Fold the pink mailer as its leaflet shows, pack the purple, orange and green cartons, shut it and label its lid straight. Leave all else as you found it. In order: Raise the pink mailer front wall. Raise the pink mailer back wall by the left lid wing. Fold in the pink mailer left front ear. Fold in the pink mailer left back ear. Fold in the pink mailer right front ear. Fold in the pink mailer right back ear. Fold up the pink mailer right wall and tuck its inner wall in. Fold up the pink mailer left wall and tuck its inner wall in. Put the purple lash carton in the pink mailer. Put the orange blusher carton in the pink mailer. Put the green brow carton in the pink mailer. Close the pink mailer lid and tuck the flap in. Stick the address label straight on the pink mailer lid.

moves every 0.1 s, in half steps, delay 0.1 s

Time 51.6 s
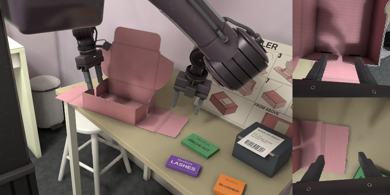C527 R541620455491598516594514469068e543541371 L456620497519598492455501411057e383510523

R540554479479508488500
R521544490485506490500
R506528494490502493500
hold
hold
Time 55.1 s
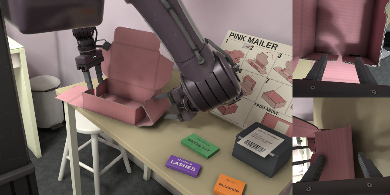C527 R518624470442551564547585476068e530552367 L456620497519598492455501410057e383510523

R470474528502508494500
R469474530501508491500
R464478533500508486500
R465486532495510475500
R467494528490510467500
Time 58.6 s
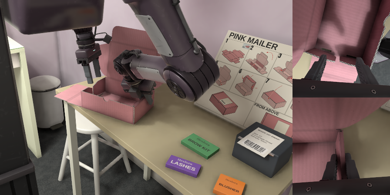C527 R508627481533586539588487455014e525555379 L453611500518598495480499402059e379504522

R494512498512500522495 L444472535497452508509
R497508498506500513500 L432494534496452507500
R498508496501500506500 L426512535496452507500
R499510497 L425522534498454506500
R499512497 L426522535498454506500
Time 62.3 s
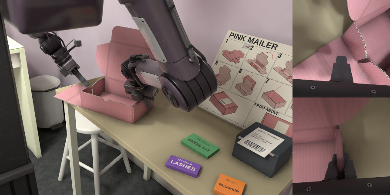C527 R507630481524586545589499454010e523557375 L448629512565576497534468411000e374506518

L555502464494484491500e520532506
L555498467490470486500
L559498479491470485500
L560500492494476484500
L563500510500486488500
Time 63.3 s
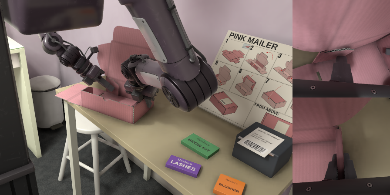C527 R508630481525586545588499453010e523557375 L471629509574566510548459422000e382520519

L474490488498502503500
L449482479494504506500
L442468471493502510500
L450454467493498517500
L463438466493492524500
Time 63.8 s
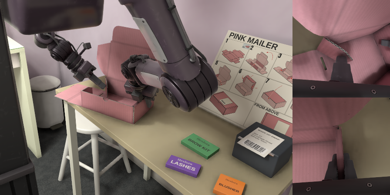C527 R508630481524586545589499454010e524557375 L460622503569573506550459424000e375509519

L465434472492490526540
L445460500493490529540
L421492529493490529540
L409510543493490529540
L407516547493488529540
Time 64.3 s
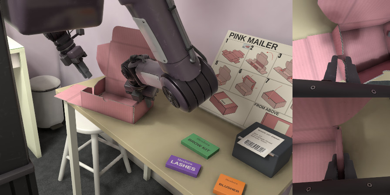C527 R507630481524586545589499454010e523557375 L446614505549587507566469431022e369494517

L408518549493488529539
L409518548492490531500
L410518549492490531500
L412522547493488529500
L423538540493488529500
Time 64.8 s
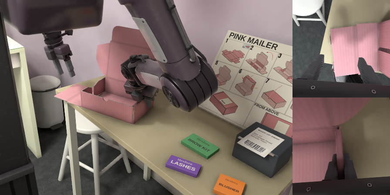C527 R507630481524586545589499454010e524557375 L420619519522597504579485441068e367486514

L437552530493490529500
L462554518495492526500
L480546508497494519500
L494524501
L498506499
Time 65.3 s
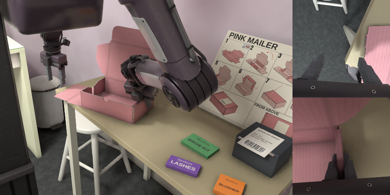C527 R507630481524586545589499454010e524557375 L408632525500600500585500448068e371497518

L499500497500500500500
hold
hold
L502504497
L502512497
L502518497
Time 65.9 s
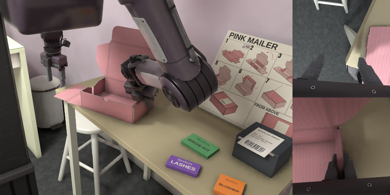C527 R507630481524586545589499454010e524557375 L408633525500600500585500448068e372498518

L504520498
L508516496
L509510494
L513504492
L517504489
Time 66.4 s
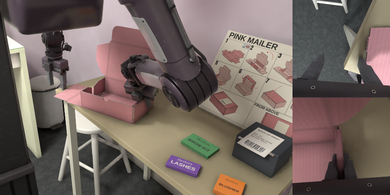C527 R507630481524586545589499454010e524557375 L409637525500600500585500448067e373501519

L518504488
L517504489501500498500
L512498493508498491500
L509490494515496481500
L510482492516492472500
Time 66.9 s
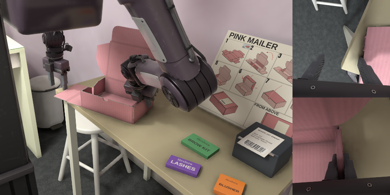C527 R508630481524586545589499454010e524557375 L411637524504600504586499449067e372499518

L508478488513488470500
L510476485502482468500
L513476484491480466500
L517474485484488466500
L523470487481498463500
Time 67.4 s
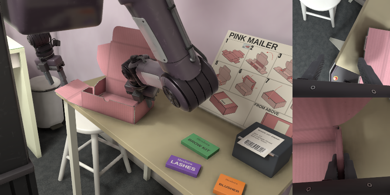C527 R508630481524586545589499454010e524557375 L412632522527596510589479460067e369493517

L532464485482508462500
L541462481488512461500
L550468478488508461500
L560476475486502460500
L565486474483498460500
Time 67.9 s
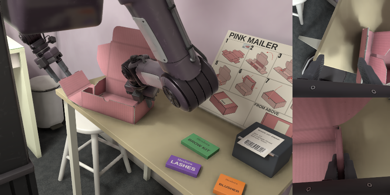C527 R508630481525586545589499454010e524557375 L421623518558581495574445462068e369491516

L570498474485496461500
L574510475486494462500
L576518476487494465500e531588504
L564512480494494477500
L551500488500494488500
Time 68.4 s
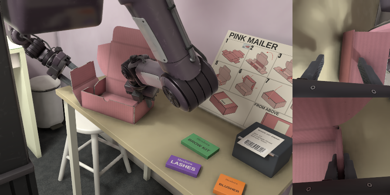C527 R508630481525586545589499453010e524557375 L441624511584552487548416475068e375512517

L543486490504492498500
L542474491506492502500
L540472493508492505500
L543476493512490510500
L544486491517490518500
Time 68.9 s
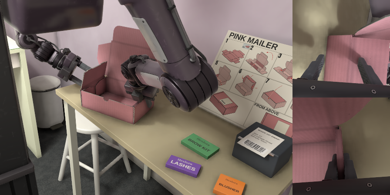C527 R508630481525586545588499453010e524557375 L452620509585552495549417475068e374510518

R495508497496496502516 L541494489521492526500
L533502490525494531500
L522510493526496534500
L515514495525496535500
L509518497525496535492
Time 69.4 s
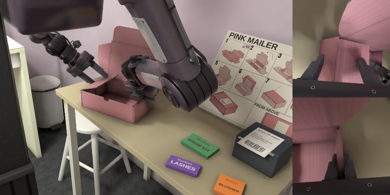C527 R508630481525586545588499453011e524557375 L460619507570570513569437464068e375508519

L502518497525496535500
L499518497523496534487
R498498496 L499518497521498533500
R499496494 L498516499521498533500
R495482489499498509500 L496512499520498532500e536534504
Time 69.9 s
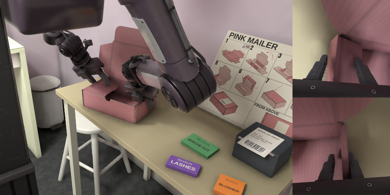C527 R507631481523587544589500454026e523557375 L462624507545584531585471456055e380516519

R492462480498496521500 L496512499517500533497e538532504
R490444472496494531500 L496512499517500533500
R493434467495494537500e454522465 L493510500517500533500
R518440459496494538500e461518486 L493506500517500533500
R543450456496492538500e482508505 L492506502517500533500
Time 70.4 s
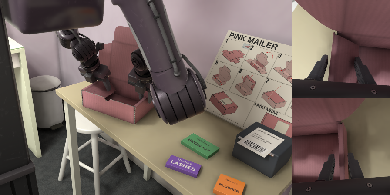C527 R506618475499591542588521458026e514561365 L461627507517586547588508454052e390527519

R566464455495492540500e527490518 L491508503518500531500
R577472455492492541500e576464516 L491508503516498530490
R586472453492492541500e600444511 L489504502510498521490
R585470455495492540500e599432510 L486498503502500508490
R571472461496494536500e580436510 L485496505
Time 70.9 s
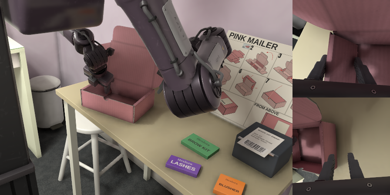C527 R523610464467586538580547462026e527555367 L459628509497581558584534457052e392538513

R553478470497496527500e562444512 L485496505500500500490
R527488484498496513500e537466510 L491496503501500498490
L496498499501500498490
R498500496 L497498498500500500490
L497500498501500503490
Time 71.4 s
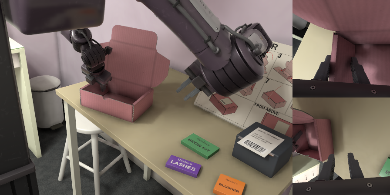C527 R535606458449579534570561464026e540544368 L457627510498582558584533457035e390535514

L498500499501500503490
L498502499501500503490
hold
L497502498502500504490
L498500496502500501490
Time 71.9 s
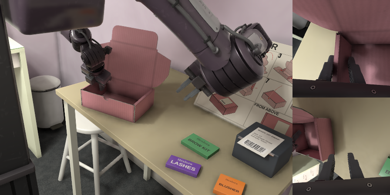C527 R535606457449579534570561464026e540544368 L457627510498582557584533457027e390535514

hold
R498498499
hold
L498502499502500504508
hold
R499498497
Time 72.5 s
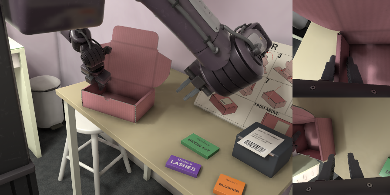C527 R535606457449579534570561464026e540544368 L457627510498582558584533457021e390535514

hold
hold
hold
hold
hold
L501502498495500489490
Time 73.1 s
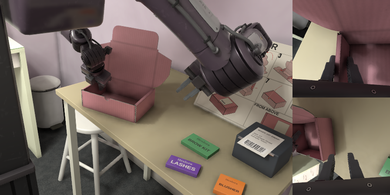C527 R535605457449579534570561464026e540544368 L457627510497582558584534457022e390535514

L501504498488500478500
L501506498486500474500
L501506498486500474490
L502504497487500472500e496458521
L502502494487500472500
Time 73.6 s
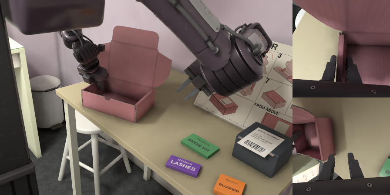C527 R535606457449579534570561464026e540544368 L457628510514586549588511454019e389526520

L501498496492500483500
L499498497498500496497
L499500497500500500500
hold
hold
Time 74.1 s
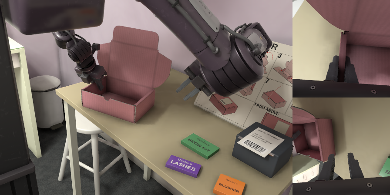C527 R535606457449579534570561464026e540544368 L458628509523587544589500454010e388521521

L499502497
L499504497
L498508496
L498512496
L497516498
L497518498
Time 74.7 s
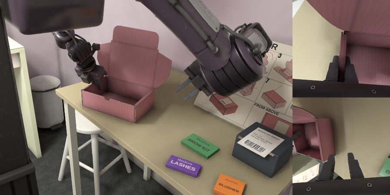C527 R535605457449579534570561464026e540544368 L458628509523586545589500455010e388521521

hold
L497518498
hold
hold
L500500500500500500500
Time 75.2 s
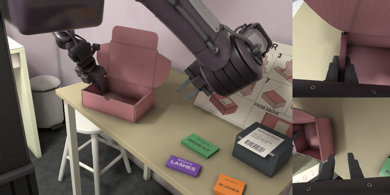C527 R535606457449579534570561464026e540544368 L458628509523586545589500455010e388522521

hold
L500500500
hold
hold
L498498496
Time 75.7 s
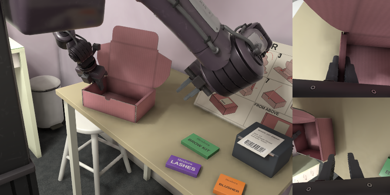C527 R535605457449579534570561464026e540544368 L458628510523586545589500455010e388522521

hold
hold
hold
L499498497500500500520
hold
hold
L498500499
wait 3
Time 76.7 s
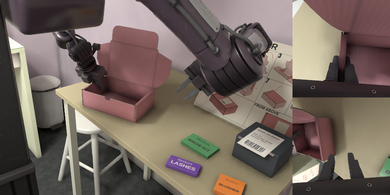C527 R535605457449579534570561464026e540544368 L458628510523586545589500455010e388521521

hold
hold
hold
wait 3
L494498491501512498500
L490494486501524498500
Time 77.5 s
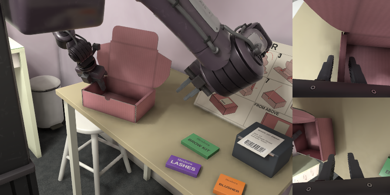C527 R535605457449579534570561464026e540544368 L458628510523586545589500455030e388521521

L488480482499534497500
L486466481501540496500
L486460481503544495500
L487458480503546495500
L484458480501544496500
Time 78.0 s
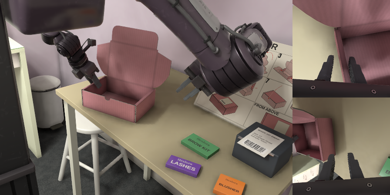C527 R535605457449579534570561464026e540544368 L455622506538585535570498429030e381513521

L479458484501544496514
L471460493501546496500
L464460500502544494500
L459462504503544495500
L457464503502546497500
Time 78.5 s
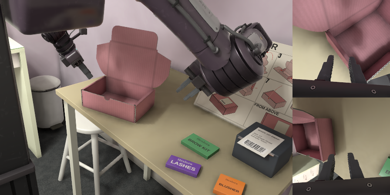C527 R535605457449579534570561464026e540544368 L448611503553583517534497406030e369494516

L458462506501546496500
L458462506501544496500e470442461
L459464504501544496500
L459464504501544496500
L459462504501544496500
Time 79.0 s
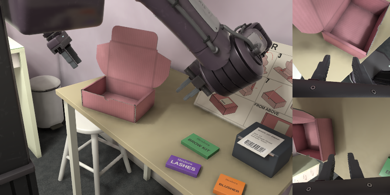C527 R535605457449579534570561464026e540544368 L437601505559581493492498400044e360478506

L459462504501544496500
L465468503502538497500
L474478502501528498500
L487488498501516498500
L494494498
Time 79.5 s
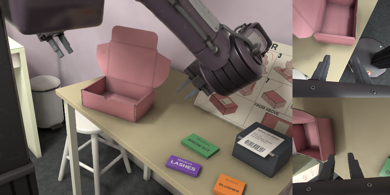C527 R535605457449579534570561464026e540544368 L427592507555579472455500411044e360469502

L499498497500500500500
hold
hold
R501498496 L501500498 B500500501
R503498492 L504500498500502500500 B500500502
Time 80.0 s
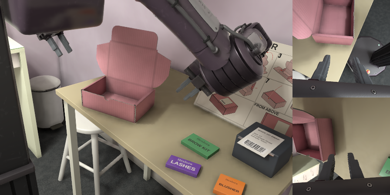C527 R535605457449579534570561464026e540544368 L426592507555579472454500411044e360469502

R504500491500502500500 L508498498 B500500505
R505500489500504500500 L510498499500502500500 B500500507
R507498486500504500500 L513498499500504500500 B499500509
R509498482500504500500 L516498498500504500500 B499500510
R508498481500504500500 L518498498500504500500 B499500512
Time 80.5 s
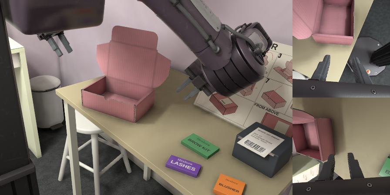C527 R535605457449579534570561464026e541544368 L426592507555579471454500411044e358470501

R509500479500506500500 L522498500501506498500 B499500514
R514500478500508500500 L523500501500506500500 B499500515
R516498475502508501500 L528498502500508500500 B499500517
R516500472502506501500 L528498502500508500500 B499500518
R516500472500506500500 L531498501500508500500 B499500519
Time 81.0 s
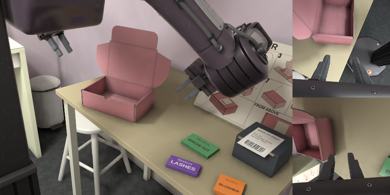C527 R535606457449579534570562464026e542544367 L427592507555579471454500411044e353473500

R515498469500508500500 L532498502502508501500 B499500520
R516498468500510500500 L533500500502508501500 B499500522
R519498467501510498500 L533500500500508500500 B499500523
R518500469500508500500 L535498501500510500500 B498500523
R519500467500508500500 L537498503500510500500 B498500523
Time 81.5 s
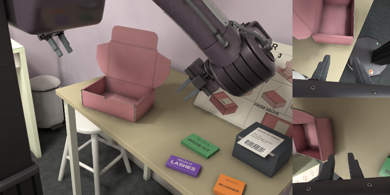C527 R535605457449579534570561464026e544542365 L427592507555579472454500411044e347479497

R520500465500510500500 L538498504501510498500 B499500524
R519498467500510500500 L537498503501508498500 B499500524
R519500467500510500500 L537498503500508500500 B498500524
R519498467500510500500 L537500503500510500500 B498500523
R518498466500510500500 L535498501500510500500 B499500523
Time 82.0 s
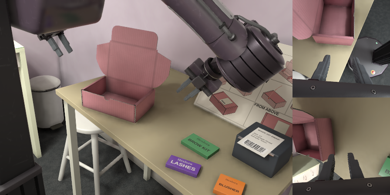C527 R535605457449579534570561464026e547539365 L427592507555579472454500411044e340489493

R519500467502508501500 L535498501500510500500 B499500523
R518500469502508501500 L535498501500510500500 B499500522
R517498471500508500500 L533500500502508501500 B499500521
R516498472500508500500 L531500501502508501500 B499500520
R515500474500508500500 L528498502500508500500 B499500519
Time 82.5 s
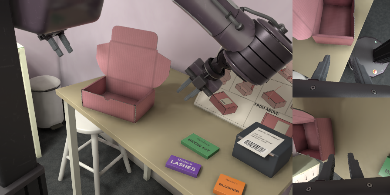C527 R535605457449579534570561464026e549536364 L427592507555579472454500411044e336495490

R515500474500508500500 L528498502500506500500 B499500518
R514500476500508500500 L525498502500506500500 B499500517
R511498476500506500500 L523498501500506500500 B499500515
R510498481500504500500 L521498502500506500500 B499500513
R509500482500504500500 L516500501500504500500 B499500512
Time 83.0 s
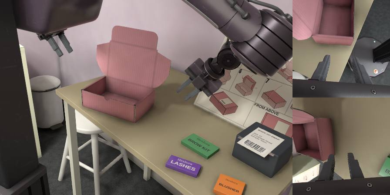C527 R535605457449579534570561464026e552532364 L427592507555579472454500411044e334502488

R507500486500504500500 L514500500500504500500 B499500510
R505498489500504500500 L513498499 B499500508
R504498491 L508498498500502500500 B500500506
R503498492 L504498498 B500500504
L503500499 B500500502
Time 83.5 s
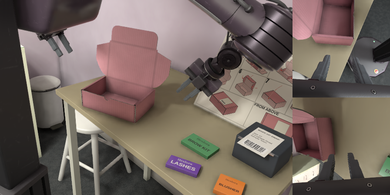C527 R535605457449579534570561464026e553529365 L427592507555579472454500411044e334505486

R499500497
hold
R499498497
hold
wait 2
R498502470499502490540
